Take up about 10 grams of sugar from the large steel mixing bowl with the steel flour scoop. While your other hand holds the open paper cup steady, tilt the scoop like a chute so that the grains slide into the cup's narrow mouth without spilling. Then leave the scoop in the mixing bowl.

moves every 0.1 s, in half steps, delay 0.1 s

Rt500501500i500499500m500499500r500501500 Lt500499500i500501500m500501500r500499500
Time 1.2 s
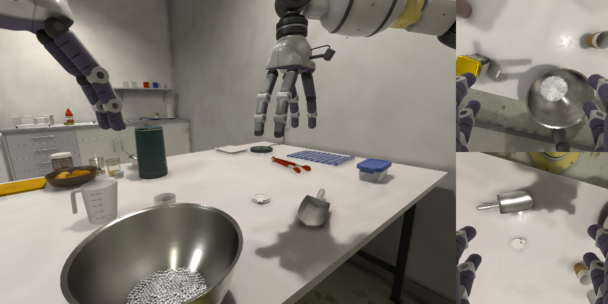C512 R546514410500600500435500424202t529383735i529616735m471616735r471384735e661452399 L423504335500600500565500576202t529617735i529383734m471383734r471617734e449445223

Rt500512500i500488500m500488500r500512500 Lt500488500i500512500m500512500r500488500
R502502500500498500500 L502502504502502500500i500512500m500512500r500488500
R504506502500494500500t500510499i500489499m500489499r500511499 L505506511504506502500t500490500i500511500m500511500r500489500
R505508505500492498500t500506499i500490499m500490499r500510499 L508510515503510506500t500494500i500511500m500511500r500489500
R511512507500488498500t500505500i500489500m500489500r500511500 L511512526507514509500t500495500i500511500m500511500r500489500
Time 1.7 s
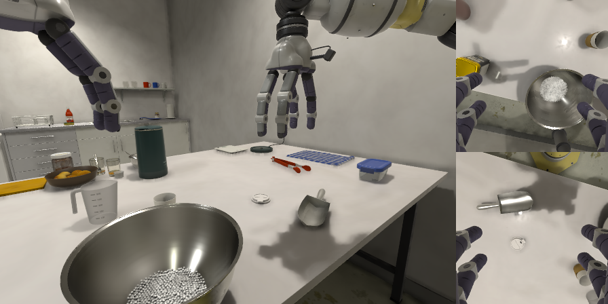C512 R546515410500600500437500422182t529396735i529604735m471604735r471396735e662452399 L423505336499600501566499575183t529605735i529396735m471396735r471604735e449445222

R513516508500484498500t500506500i500488500m500488500r500512500 L512516534511518509500t500494500i500511500m500511500r500489500
R517520508502480498500t500507500i500488500m500488500r500512500 L515522538513524512500t500493500i500511500m500511500r500489500
R517524510502478496500t500508500i500488500m500488500r500512500 L515526544517526512500t500492500i500511500m500511500r500489500
R521524511500476496500t500509500i500488500m500488500r500512500 L518526549519528512500t500492500i500511500m500511500r500489500
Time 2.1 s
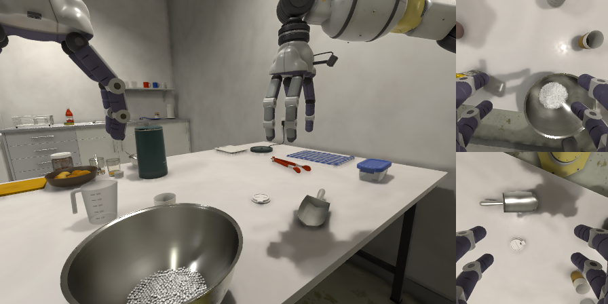C512 R549518411501600501447502415159t529404734i529589734m471589734r471411734e664454401 L426508343492599508576501565161t529596735i529410735m471410735r471590735e449446222

R521524513500476496500t500509500i500488500m500488500r500512500 L518528549521530511500t500492500i500511500m500511500r500489500
R521526513502476496500t500509500i500488500m500488500r500512500 L518530551521530509500t500491500i500512500m500512500r500489500
R519526510502476496500t500509500i500488500m500488500r500512500 L516528548523530509500t500491500i500512500m500512500r500488500
R521526511502474496500t500510500i500488500m500488500r500512500 L516528548523530507500t500491500i500512500m500512500r500488500
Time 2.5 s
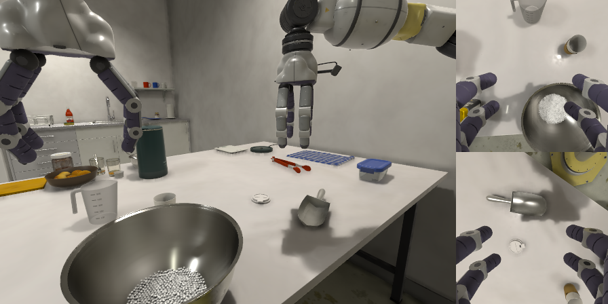C512 R554524414504600503466504406129t529417734i529572734m471572734r471428734e668457406 L430515356487596524589501545132t529584735i529426735m471426735r471575735e444451218

R521524511502474496500t500510500i500488500m500488500r500512500 L516528548523530507500t500490500i500505500m500505500r500495500
R521524511502476496500t500510500i500488500m500488500r500512500 L516528550524530505500t500490500i500505500m500505500r500495500
R521526511502476496500t500511500i500488500m500488500r500512500 L516528548526530503500t500490500r500497500
R521526513502476496500t500512500i500488500m500488500r500512500 L514530548526530501500t500498500i500501500m500501500r500499500
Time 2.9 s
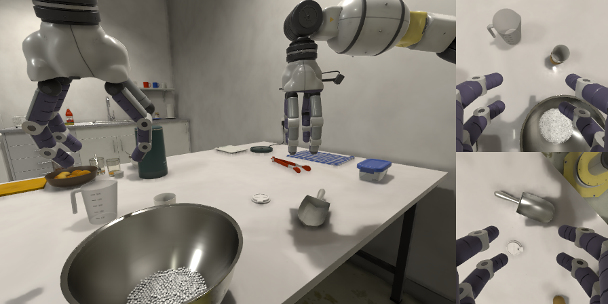C512 R558529416505600506483507402105t529428734i529559734m471559734r471441734e671459408 L433520366488591539596502527113t529573735i529434735m471434735r471567735e440456216

R521524511502476498500t500512500i500488500m500488500r500512500 L512528548526530501500t500499500i500506500m500506500r500494500e460564483
R521526511502474498500t500512500i500495500m500495500r500505500 L514530550524532499500t500495500i500501500m500501500r500499500e459568489
R521526511502476498500t500512500i500495500m500495500r500505500 L512530550524530499500t500497500i500503500m500503500r500497500
R521526513502476496500t500512500i500497500m500497500r500503500 L512530550525530497500t500496499i500503499m500503499r500497499
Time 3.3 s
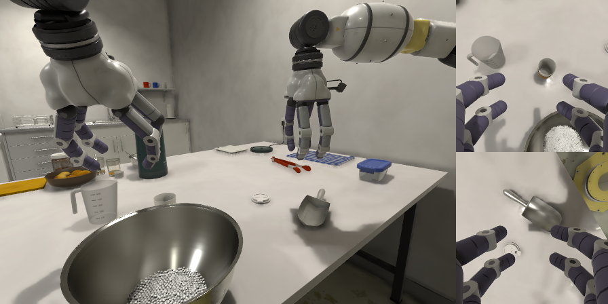C512 R563536419505599510505509401075t529446734i529546735m471546735r471454735e677463412 L437527379499582557600501501102t529566735i529438735m471438735r471562735e432470214

R521524511504474497500t500501500 L512530550527530495500t500498500i500499500m500499500r500501500
R521526511504474498500t500501499i500494499m500494499r500506499 L512532552525530495500
R521526511502476498500t500501500i500499500m500499500r500501500 L512532552525530493500
R525526513502476498500t500505499i500497499m500497499r500503499 L512532550525530493500
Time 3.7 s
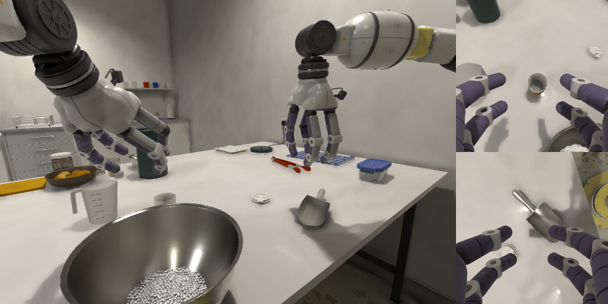C512 R568541422505599514525512404064t529452734i529541734m471541734r471459734e682466415 L441533391514572568598501479100t529563735i529438735m471438735r471562735e425482217

R521524511502476500500t500504500 L509534545523528493500i500499500m500499500
R521524511504474500500t500500501i500500501m500500501r500500501 L507536539521524491500
R523526513504474498500t500501500i500498500m500498500r500502500e531512510 L506540533519522490500
R523526511502476498500t500499501i500502501m500502501r500498501e531512508 L503544527517520492500e484548518
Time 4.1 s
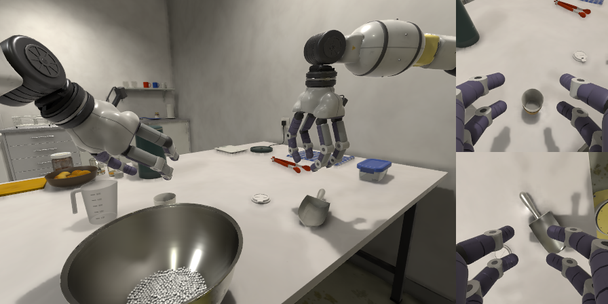C512 R572546424502599517541514410059t529455734i529540734m471540734r471460734e687469418 L444539399530562572592500461100t529563735i529437735m471437735r471563735e422492221

R521524511502476500500t500502500 L500548518515518492500e490536515
R523524511502476500500 L503546512511514493500e492530513
R523526511504476500500t500502500 L499544508509510493500e494522513
R521524511504476500500i500501500m500501500r500499500 L500536504507508495500e497514512
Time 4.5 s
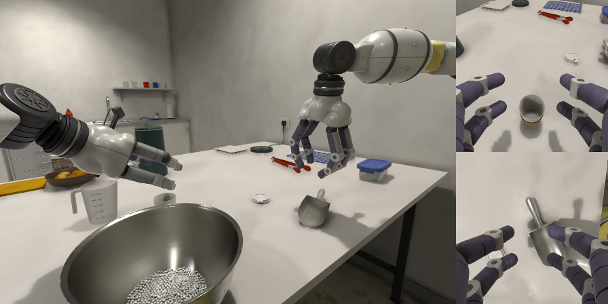C512 R577552427499598520559517421060t529456735i529542735m471542735r471458735e697473420 L446549404544553573585500448101t529563735i529437735m471437735r471563735e419501226

R523526511502476500500 L500528502506506497500e497512508
R521528511502478500500 L502518502504504498500
R521528511502480500500 L502512502
R521526511502484500500 L500504500
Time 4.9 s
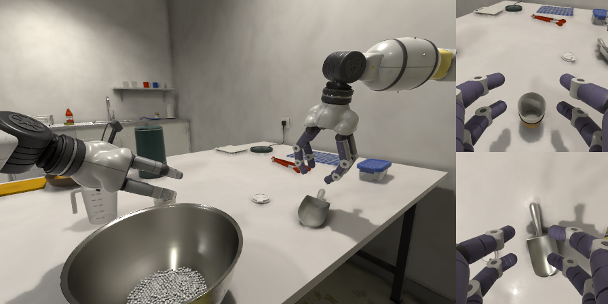C512 R581558430495597522572519434060t529457735i529543735m471543735r471457735e704478423 L446554405549548573583500444101t529563735i529437735m471437735r471563735e419503227

R521528511502486500500
R519528510502486500500
R515526508500488500500
R513520508502492500500 L500500500500502500500
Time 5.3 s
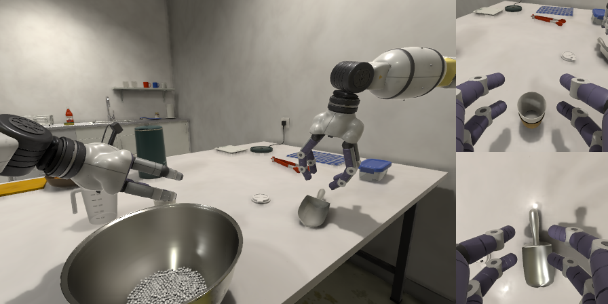C512 R585564432492597523579520443060t529457735i529543735m471543735r471457735e710482424 L446555405549549573583500444101t529563735i529437735m471437735r471563735e419503227

R509514505500494500500
R506510503500494500500
R504506502
hold
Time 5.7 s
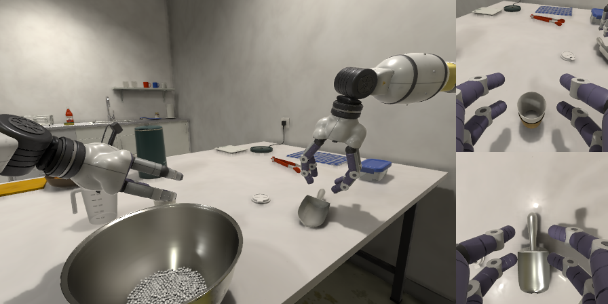C512 R587567433490597522582520447060t529457735i529543735m471543735r471457735e713484425 L446555405549548572583500444101t529563735i529437735m471437735r471563735e419503227

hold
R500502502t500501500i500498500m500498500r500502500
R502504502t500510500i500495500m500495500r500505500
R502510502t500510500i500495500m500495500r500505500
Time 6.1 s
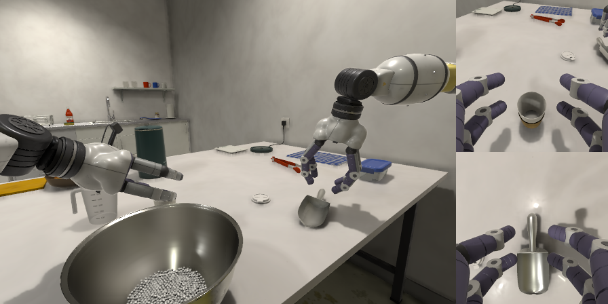C512 R587567433491597523582520447058t529458735i529542735m471542735r471458735e713484425 L446555405549548572583500444101t529563735i529437735m471437735r471563735e419503227

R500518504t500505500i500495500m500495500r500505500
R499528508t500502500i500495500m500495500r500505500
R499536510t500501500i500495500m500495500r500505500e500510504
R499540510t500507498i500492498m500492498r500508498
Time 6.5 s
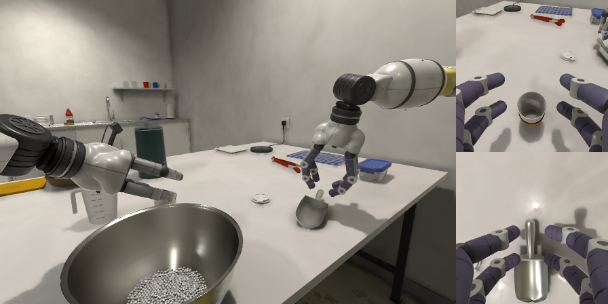C512 R587572434491597522582520447043t529467735i529535735m471535735r471465735e713486426 L446555405549549572583500444101t529563735i529437735m471437735r471563735e419503227

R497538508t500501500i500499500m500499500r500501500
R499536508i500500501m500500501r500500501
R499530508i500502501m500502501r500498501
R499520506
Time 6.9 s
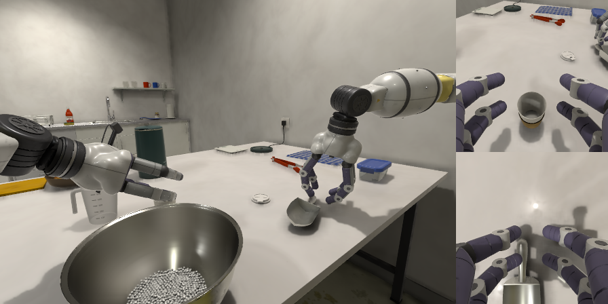C512 R587580436491597522582520447038t529469734i529533735m471533735r471467735e712490427 L446555405549549572583500444101t529563735i529437735m471437735r471563735e419503227

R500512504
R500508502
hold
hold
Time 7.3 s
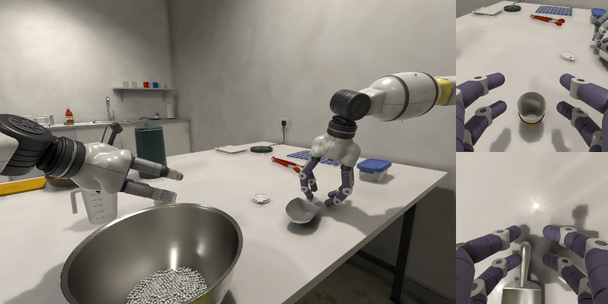C512 R587582437490597522582521447039t529468735i529533735m471533735r471467734e712491427 L446555405549548572583500444101t529563735i529437735m471437735r471563735e419503227

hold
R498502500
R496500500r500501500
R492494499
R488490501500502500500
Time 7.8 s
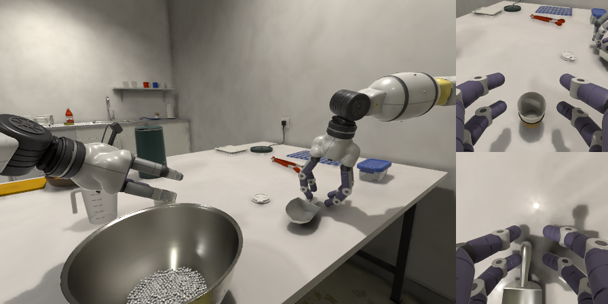C512 R586582437490597522582520447039t529468735i529533735m471533735r471468734e711491428 L446555405549549572583500444101t529563735i529437735m471437735r471563735e419503227

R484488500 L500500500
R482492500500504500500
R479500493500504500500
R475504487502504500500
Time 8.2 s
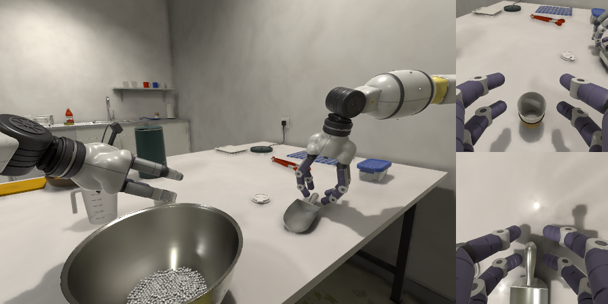C512 R582581437491597522581520444039t529468735i529533735m471533735r471468734e707490428 L446555405549549572583500444101t529563735i529437735m471437735r471563735e419503227

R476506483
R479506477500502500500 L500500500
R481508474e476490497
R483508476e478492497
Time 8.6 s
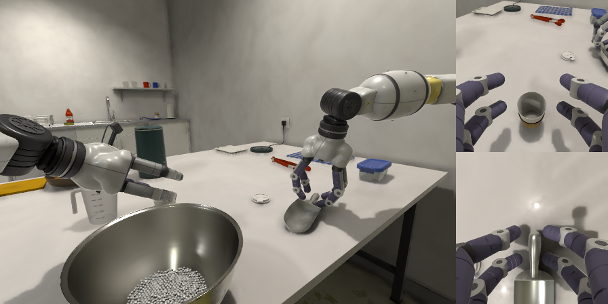C512 R577582432492597523580520443039t529468735i529533735m471533735r471468734e701489427 L446555405549549572583500444101t529563735i529437735m471437735r471563735e419503227

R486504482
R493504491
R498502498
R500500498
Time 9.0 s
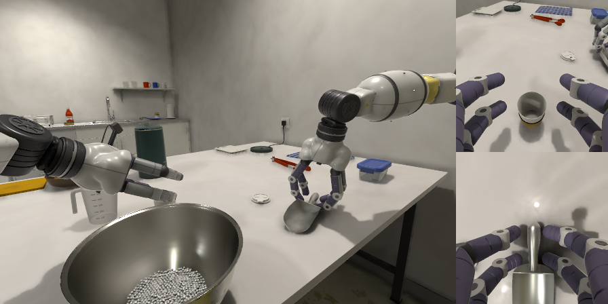C512 R575583429492597523580520443039t529468735i529533735m471533735r471468734e698489427 L446555405549548572583500444101t529563735i529437735m471437735r471563735e419503227

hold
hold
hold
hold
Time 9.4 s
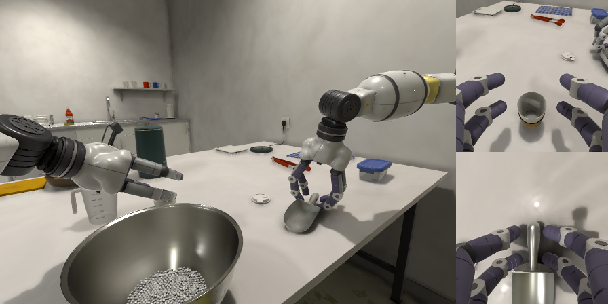C512 R575583429491597523580520443039t529468735i529533735m471533735r471468734e699489427 L446555405549548572583500444101t529563735i529437735m471437735r471563735e419503227

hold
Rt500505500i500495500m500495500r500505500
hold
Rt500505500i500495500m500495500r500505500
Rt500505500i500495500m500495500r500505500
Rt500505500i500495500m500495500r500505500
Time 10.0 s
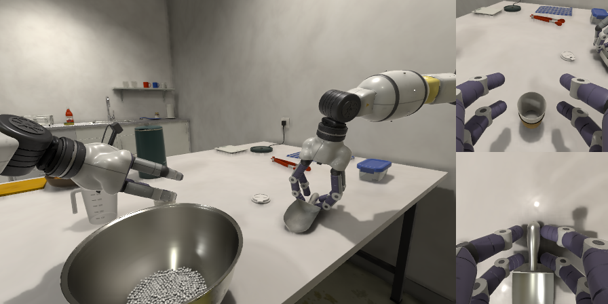C512 R575583429491597523580520443028t529474735i529528735m471528735r471473734e699489427 L446555405549548572583500444101t529563735i529437735m471437735r471563735e419503227

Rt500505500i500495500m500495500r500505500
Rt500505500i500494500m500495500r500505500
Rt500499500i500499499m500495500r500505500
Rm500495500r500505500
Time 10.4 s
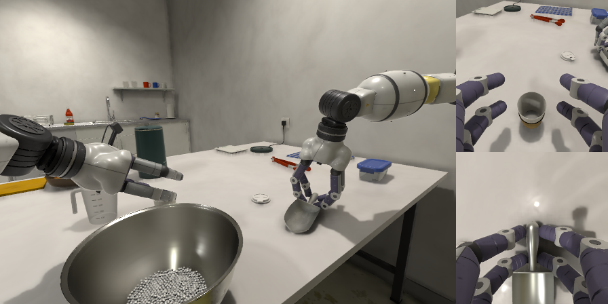C512 R575583429491597523580520443021t529478735i529525736m471522735r471479734e699489427 L446555405549548572583500444101t529563735i529437735m471437735r471563735e419503227

Rt500503499i500496499m500499499r500501500
Rt500515495i500482494m500485494r500515494
Rt500525490i500467486m500470485r500530485
Rt500531485i500456478m500459478r500540478
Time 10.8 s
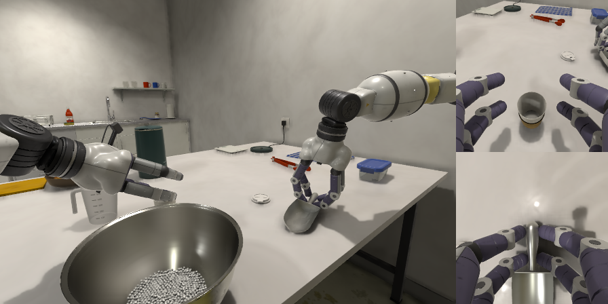C512 R575583429491597523580520443019t529479735i529523735m471520734r471482734e699489427 L446555405549548572583500444101t529563735i529437735m471437735r471563735e419503227

Rr500539479
Rt500529486r500538480
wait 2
R496494500500498500500 Lt500495500i500505500m500505500r500495500
R492486499502498500500
